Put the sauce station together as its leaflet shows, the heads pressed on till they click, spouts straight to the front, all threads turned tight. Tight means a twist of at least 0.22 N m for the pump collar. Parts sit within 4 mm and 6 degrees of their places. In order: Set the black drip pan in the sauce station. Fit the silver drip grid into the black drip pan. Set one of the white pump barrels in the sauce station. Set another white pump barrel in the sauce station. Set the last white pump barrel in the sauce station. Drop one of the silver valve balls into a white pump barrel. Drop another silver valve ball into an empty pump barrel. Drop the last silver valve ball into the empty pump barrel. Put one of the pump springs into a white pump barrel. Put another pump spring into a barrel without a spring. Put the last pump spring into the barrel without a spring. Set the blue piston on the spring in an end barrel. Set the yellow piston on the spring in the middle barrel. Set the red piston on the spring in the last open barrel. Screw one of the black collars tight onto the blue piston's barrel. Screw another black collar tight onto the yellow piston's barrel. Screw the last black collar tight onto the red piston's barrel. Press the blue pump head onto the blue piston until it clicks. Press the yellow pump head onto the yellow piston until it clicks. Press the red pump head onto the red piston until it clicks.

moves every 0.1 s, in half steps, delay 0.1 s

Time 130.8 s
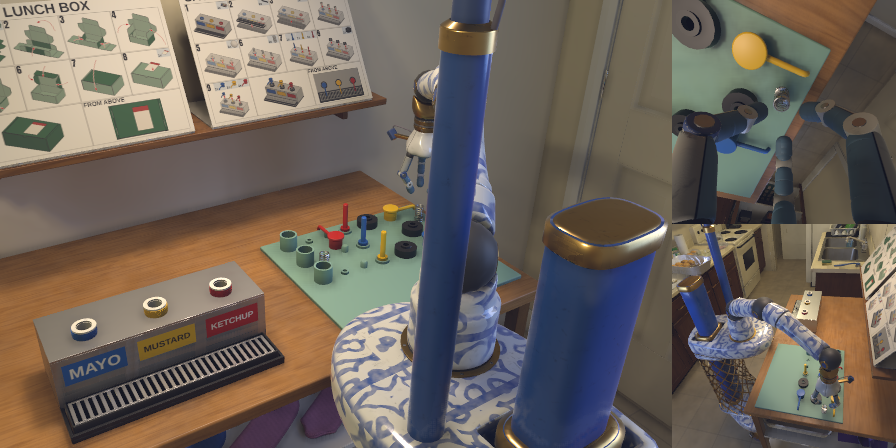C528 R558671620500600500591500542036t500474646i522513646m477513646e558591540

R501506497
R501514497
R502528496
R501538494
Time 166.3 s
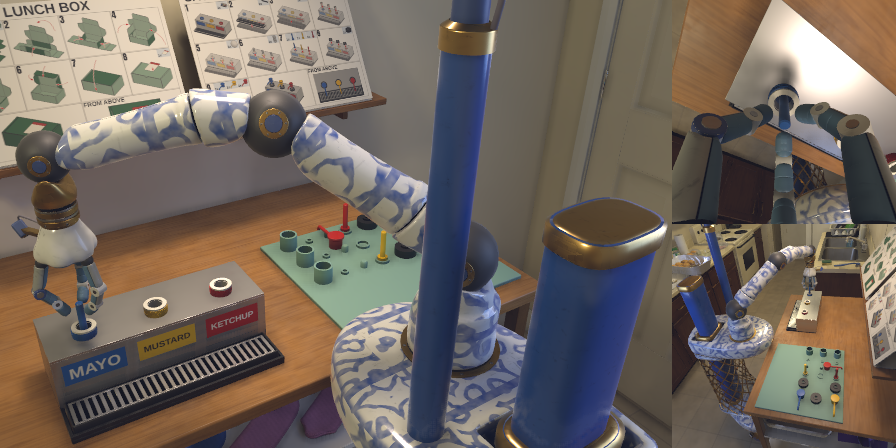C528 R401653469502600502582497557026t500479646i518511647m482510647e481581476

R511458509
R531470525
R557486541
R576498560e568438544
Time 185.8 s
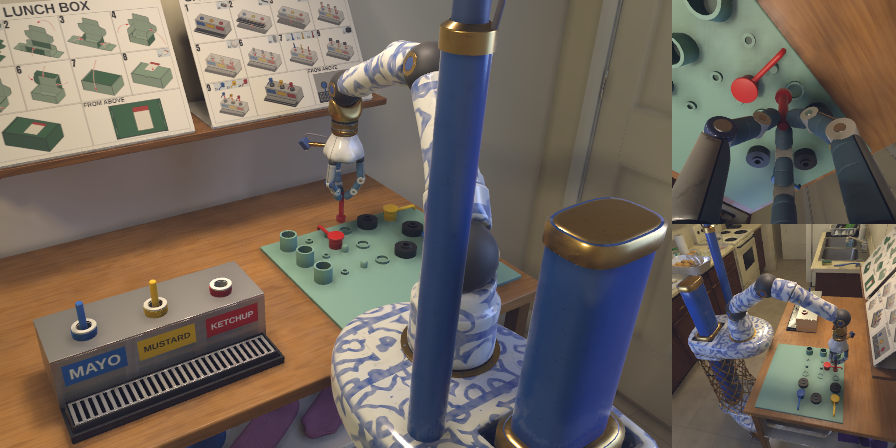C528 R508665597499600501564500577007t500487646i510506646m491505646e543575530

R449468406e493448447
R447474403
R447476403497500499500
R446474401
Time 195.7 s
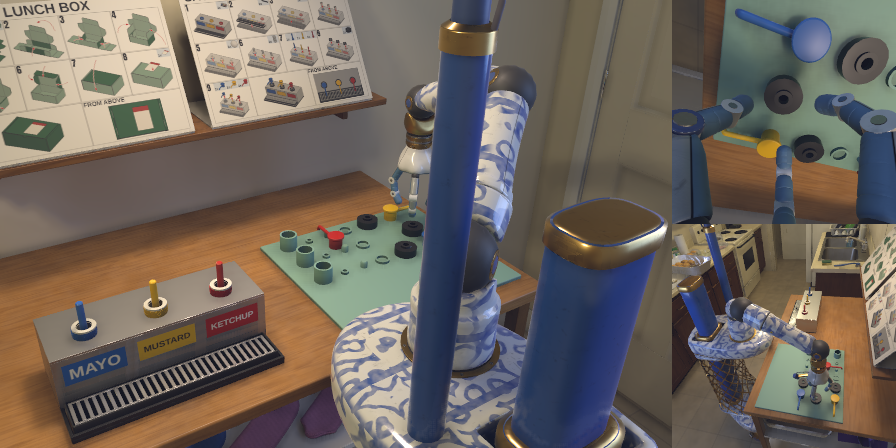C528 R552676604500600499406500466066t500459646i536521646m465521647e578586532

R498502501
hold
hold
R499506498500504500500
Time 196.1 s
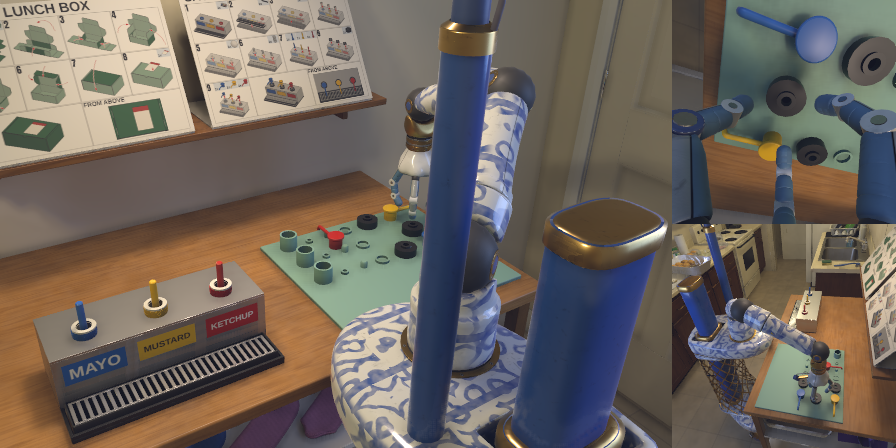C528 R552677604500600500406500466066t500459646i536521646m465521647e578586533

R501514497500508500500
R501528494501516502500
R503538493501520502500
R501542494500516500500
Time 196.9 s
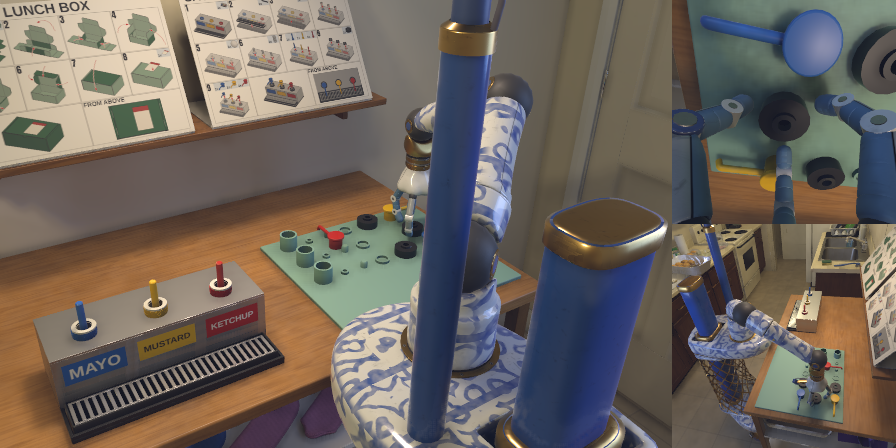C528 R553689603500600500402500478066t500459646i536521646m465521647e578590534

hold
hold
Rt500502500i498499500m503498500
Rt500505500i496498500m505497500
hold
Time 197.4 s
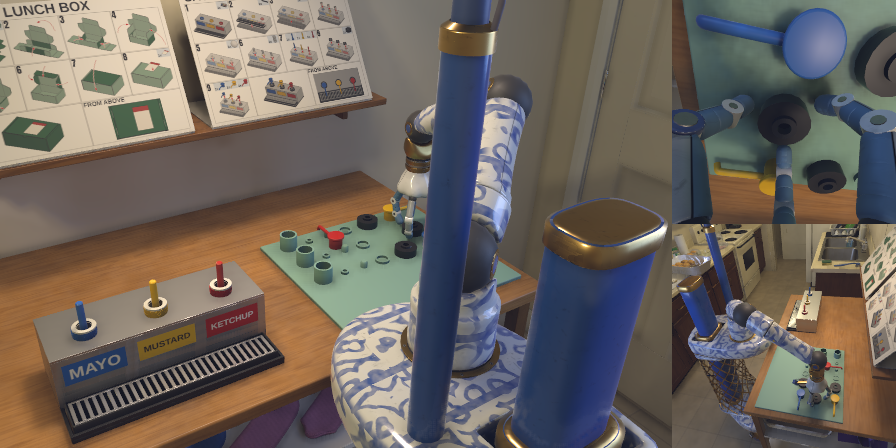C528 R553690603500600500402500478063t500460646i535520646m466520647e578590535

Rt500505500i496497500m505497500
Rt500505500i496497500m505497500
Rt500505500i496497500m505497500
Rt500505500i496498500m505497500
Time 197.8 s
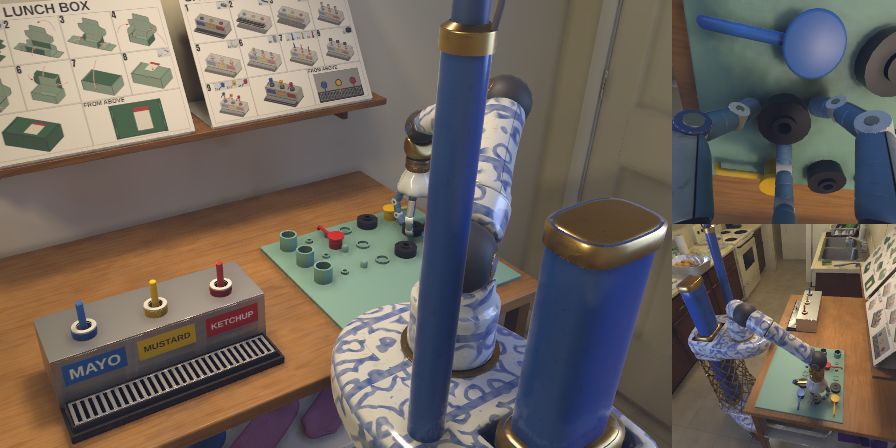C528 R553690603500600500402500478051t500467646i530517646m472516647e578590535

Rt500499500i499500500m501499500
Rt500503499i496498499m505497498
Rt500507498i492495497m509494496
R499498498t500510497i488493496m512493495
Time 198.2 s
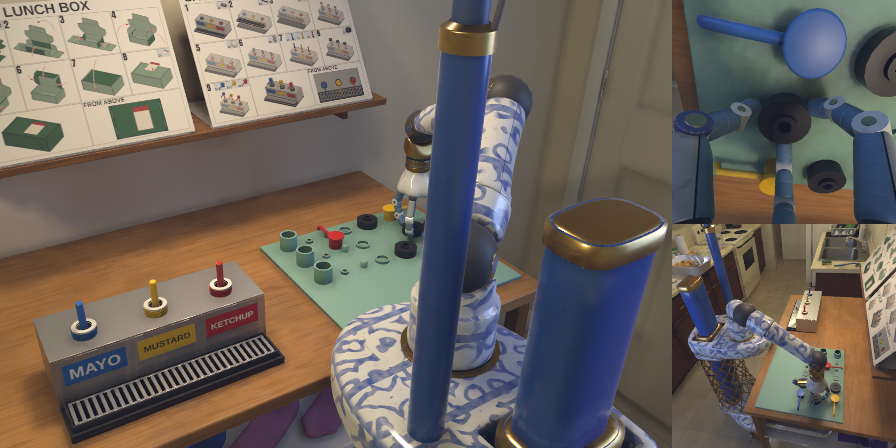C528 R553690603500600500402500478048t500468646i529516647m474515647e578590535

R499488498
R499476498
R488460489i489495497e503476486
R473446475500496500500e500462478
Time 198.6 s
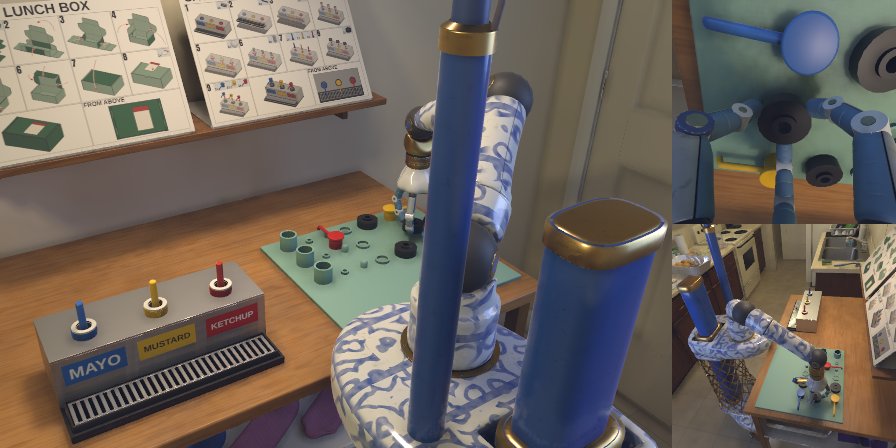C528 R552687602500600500402500478046t500469646i528516646m474515646e577589534

R453444455500490500500e492448470
R434452438500482500500e485444467
R425462428500474500500e483448468
R424468426498464501500e483456471
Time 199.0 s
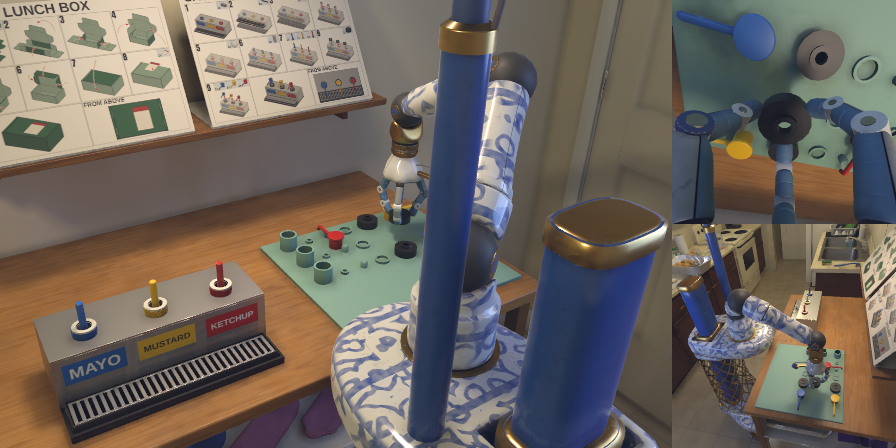C528 R541676592500600501405500469046t500469646i528516646m474515646e576579528

R423470424498456501500e482462473
R422470423497450499500e482468476
R422470423499446498500e481472479
R420470424500446500500
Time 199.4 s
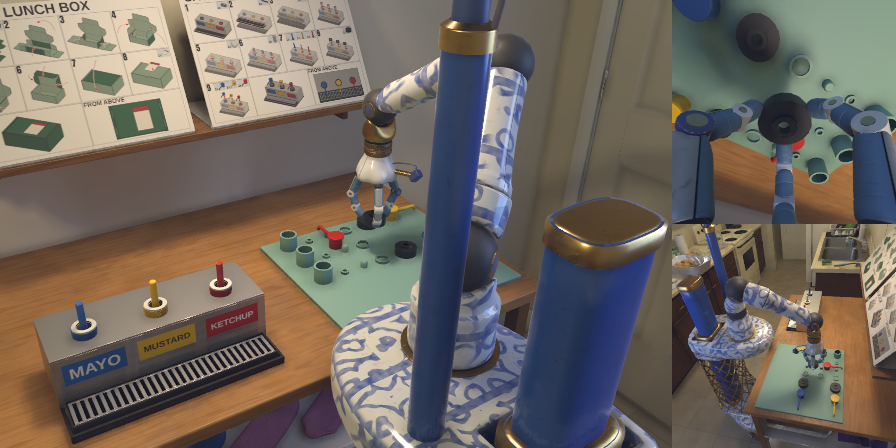C528 R525669577500600501420501441046t500469646i528516646m474515646e572570522

R421472425498446501500m510493496
R423472424498446501500
R423470424498446501500
R423470424498448501500
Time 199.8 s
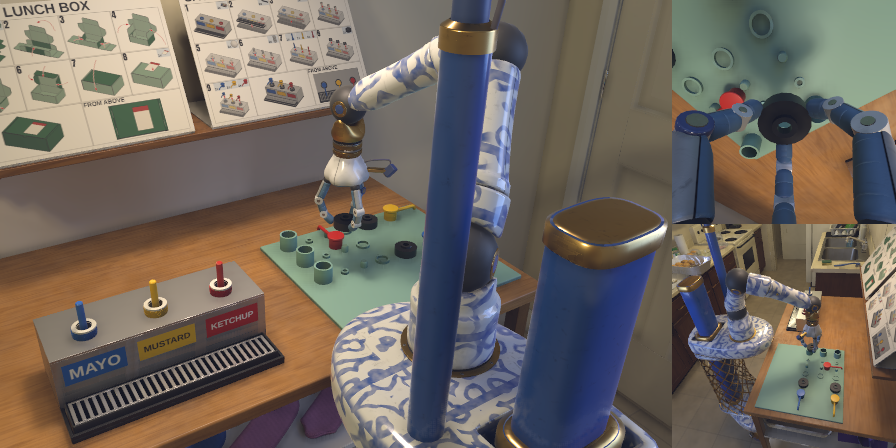C528 R508663561500600501449501414046t500469646i528516646m474515646e567564518

R421472425498448501500
R421472425498446501500e472500505
R423470424497446499500e470502508
R424470426500448500500e465502509
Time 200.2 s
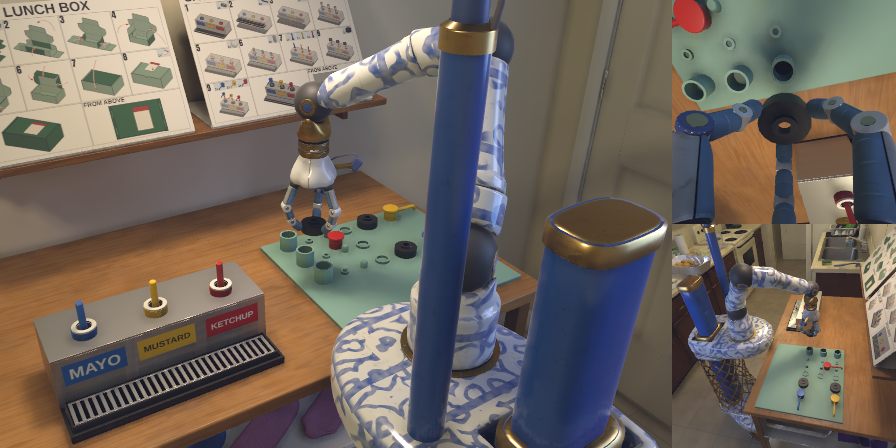C528 R491657545500600501485500401046t500469646i528516646m474515646e561562516

R422472427500448500500e458504509
R421472425498448501500
R421470425498448501500
R424470426498448501500
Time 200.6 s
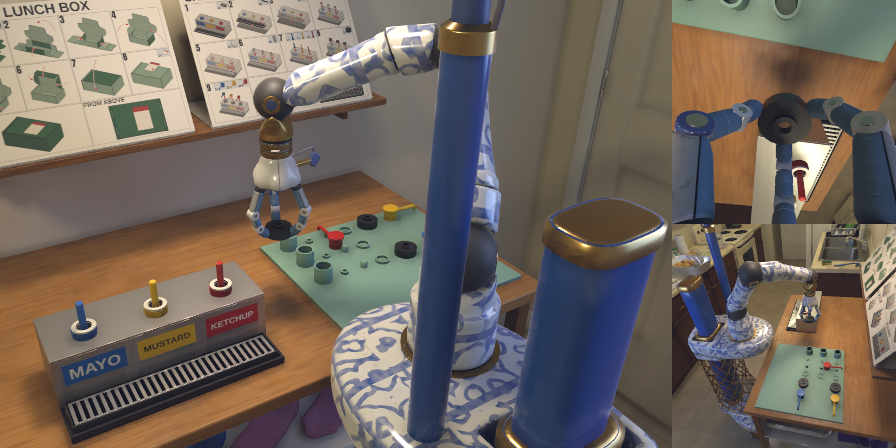C528 R474651529500600500524500403046t500469646i528516646m474515646e552563518

R424472426498446501500
R422470427498446501500
R421470425500448500500
R423470424500448500500
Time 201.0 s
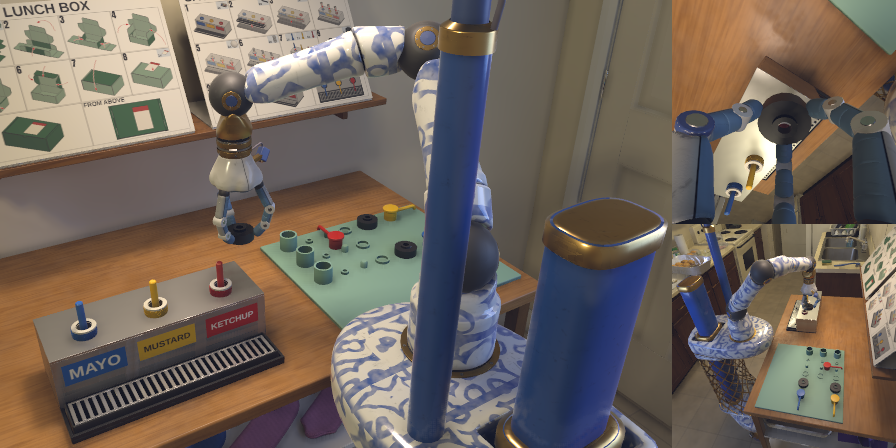C528 R458645514500600500559500419046t500469646i528516646m474515646e539565520

R423472424499446503500
R421472425499448503500e419528494
R422474427501448502500
R421476425500448500500i490494496
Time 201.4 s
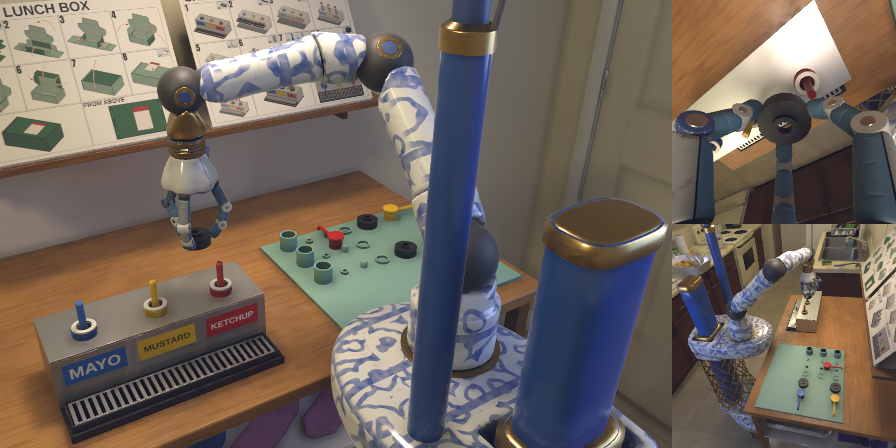C528 R441639498500600500585500448046t500469646i528516646m474515646e522569518

R423478424498448501500
R423480424499448503500
R421486425499452503500
R420494424501458502500
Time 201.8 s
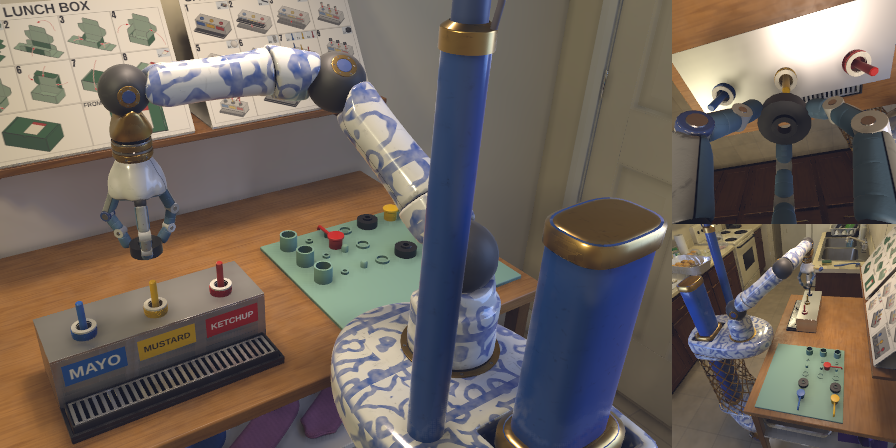C528 R424634482500600500599500484046t500469646i528515646m474515646e503576511

R421506425501468502500m509493497
R427520431501476502500e428546433
R445538447499486503500e445546455
R464550469499494503500
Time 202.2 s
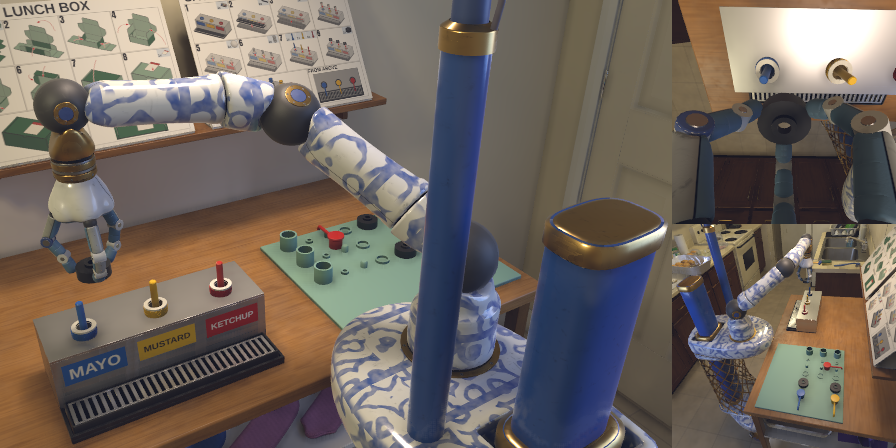C528 R409637467501600500600499506046t500469646i528516646m474515646e485584496

R485544488499498503500
R495530496
R500514500
R501504502
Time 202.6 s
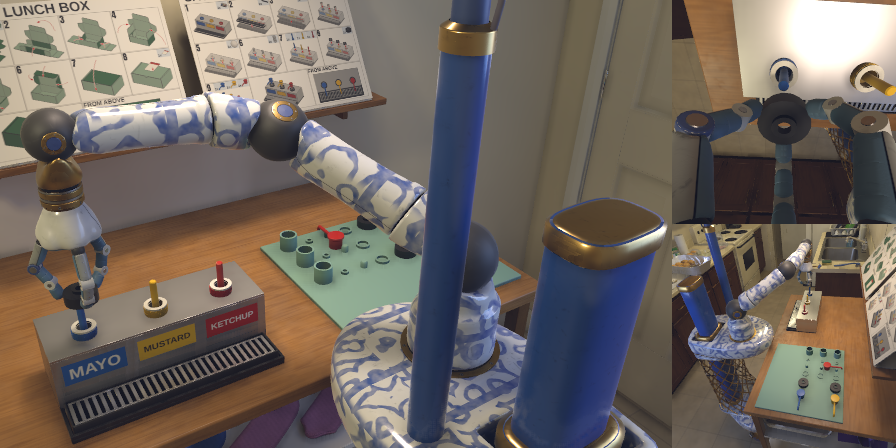C528 R405645464500600500600500508046t500469646i528516646m474515646e481590493

R501500502
hold
R498500501
R494504506
R492512513
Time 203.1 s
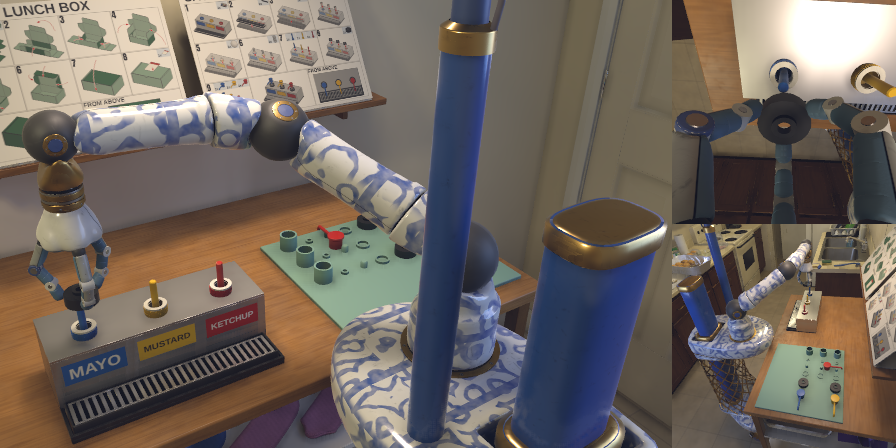C528 R405646464500600500600500508046t500469646i528516646m474515646e481590494

R486522522
R481530525
R485530517
R494528506
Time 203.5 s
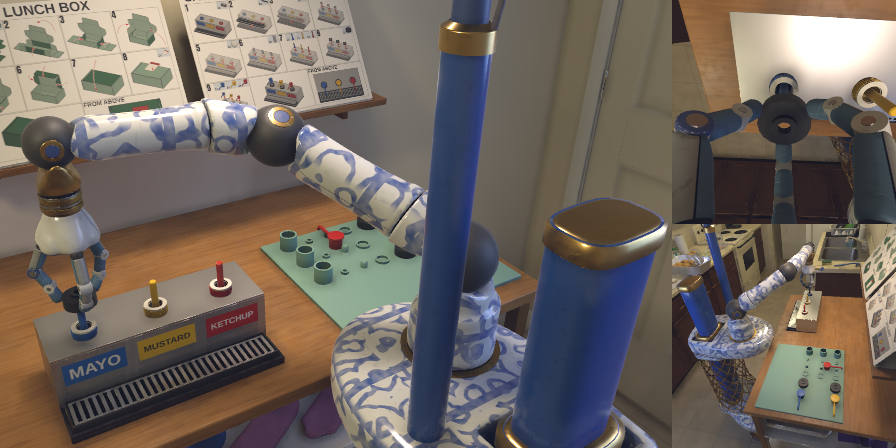C528 R402650468500600499600500508046t500469646i528516646m474515646e479593494

R501522502
R501516502
R500508500
hold
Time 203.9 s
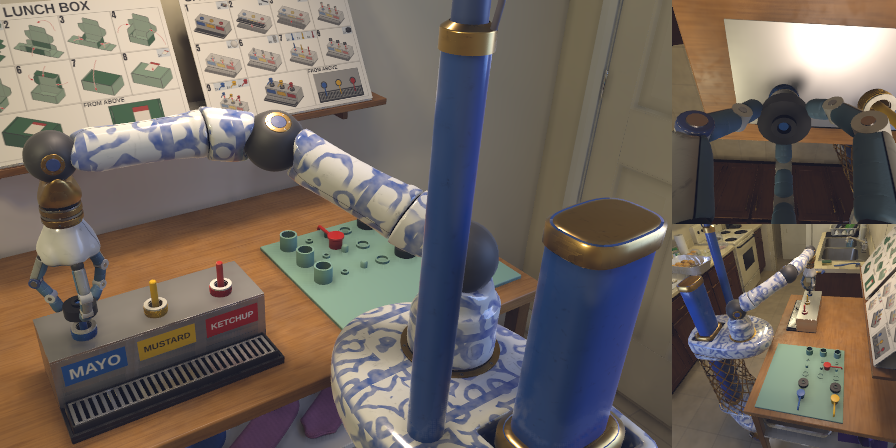C528 R402655469500600500600500508046t500469646i528516646m474515646e479595495

hold
hold
R500508500
R502516499
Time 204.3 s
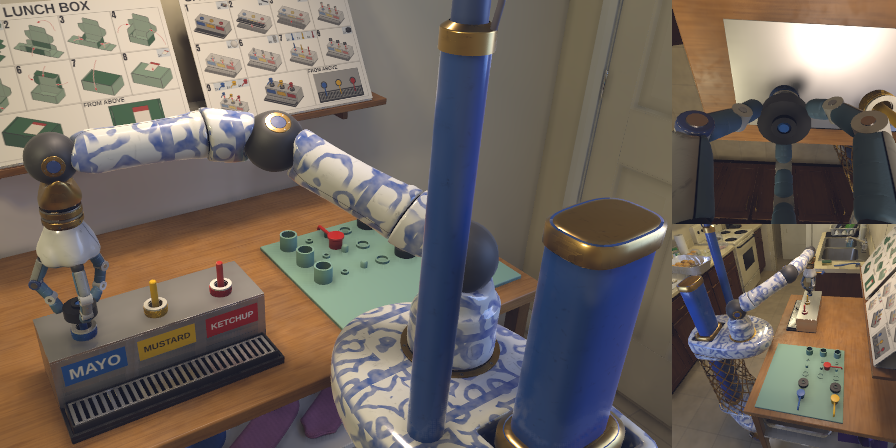C528 R402655469500600500600500508046t500469646i528516646m474515646e479595495

R502524499
R503526501i491493497
R501524502
R501518502500508500500
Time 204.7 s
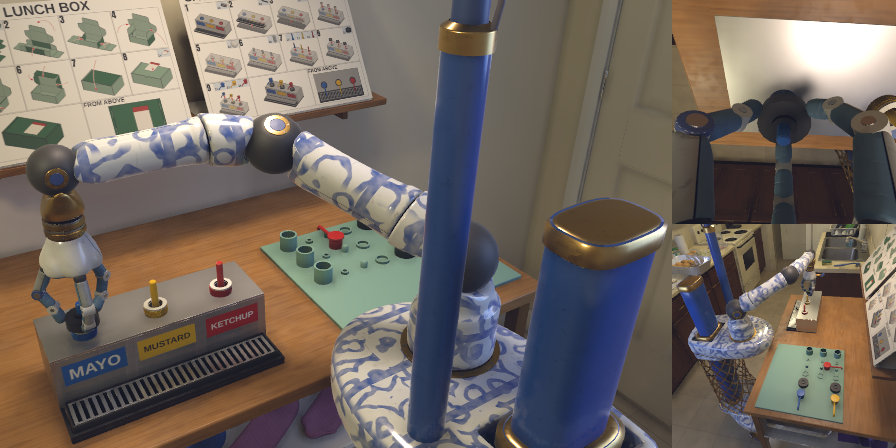C528 R402661469500600500600500508046t500469646i528515646m474515646e479596496

R500510500500546500500
R501502502499588498500e501496497
R501502502499608498500
R501502502499614498500i491496498
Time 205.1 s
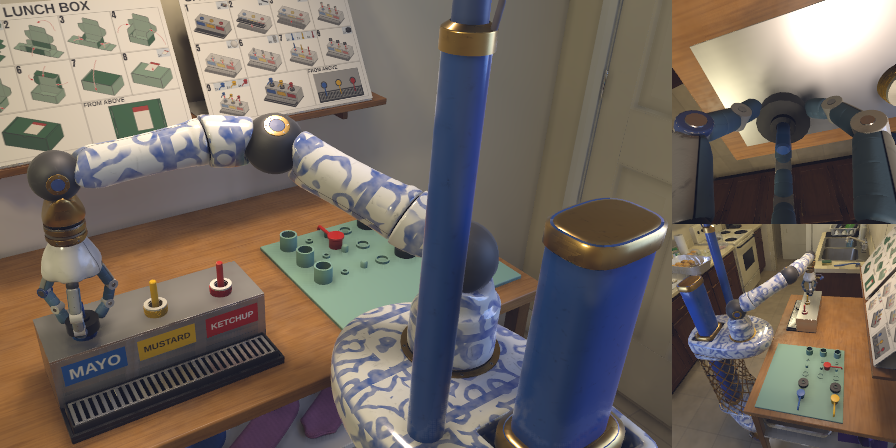C528 R402662469500600499594500466046t500468646i528514646m474514646e479596496

R503502501499614498500
R504502502499614498500e501488494
R504502502499614498500
R504502502499616498500t500510497i494494498m511495496
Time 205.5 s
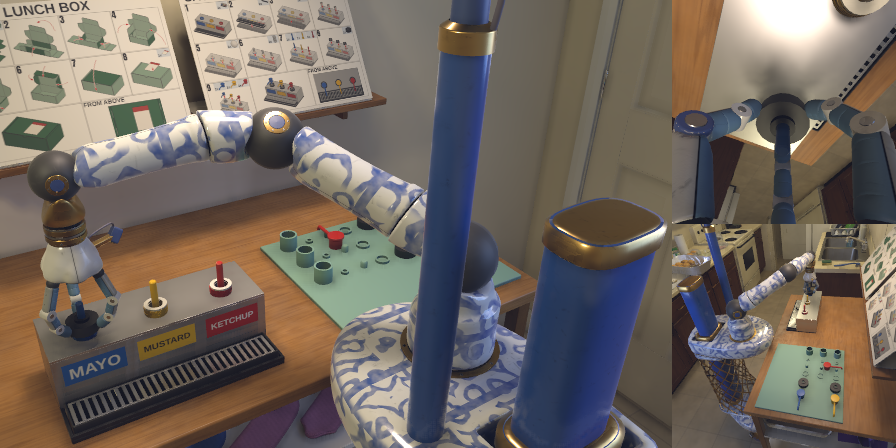C528 R402662469499600500539500408046t500468646i526515646m473514647e479593494

R504502502501614497500
R503504501501614497500
R503502501499614498500e503490491
R506502501499614498500
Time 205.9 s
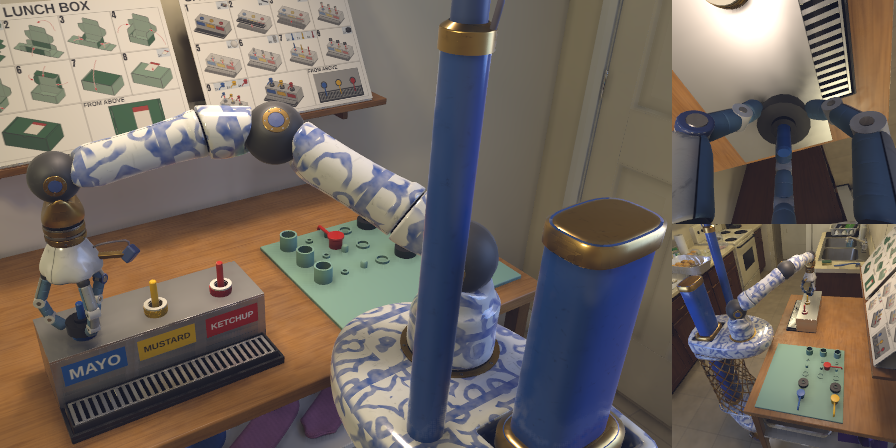C528 R401662469500600500459500409046t500469646i527515646m473515646e480590491

R506504501499616498500
R504504499499614498500i492493497m510491496
R504504499499614498500
R503504498501614497500e500492486
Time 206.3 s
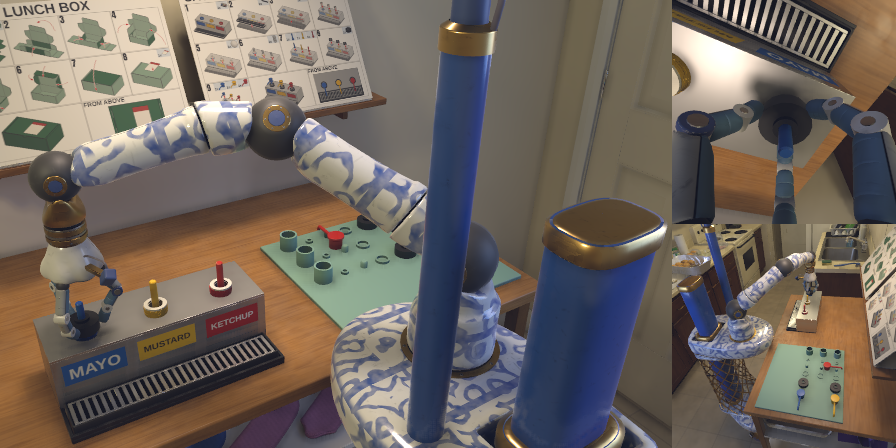C528 R402662469499600500405499469046t500470646i528516646m474516646e480587489

R504504499501614497500
R503504501499614498500
R503504501499614498500
R502504499499614498500
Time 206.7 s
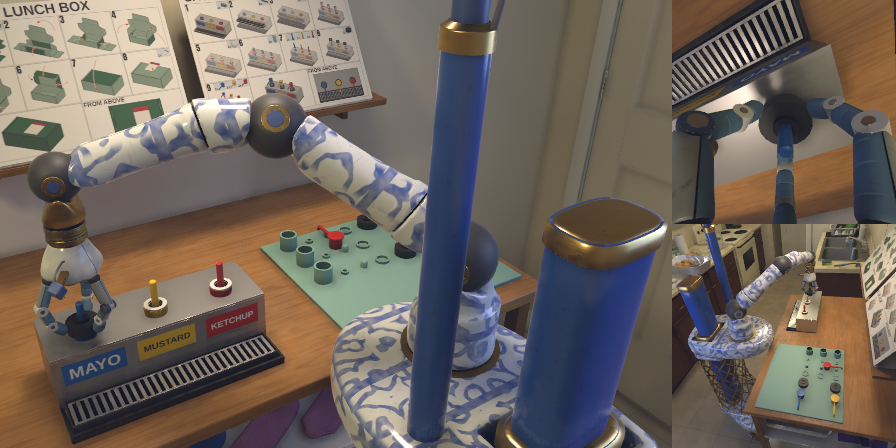C528 R402663469500600500413500549046t500470646i529515646m475516646e480585485

R503504498499614498500i489494497
R503504501499614498500e502492484
R503504501499616498500
R503504501501614497500i489496497m507490497
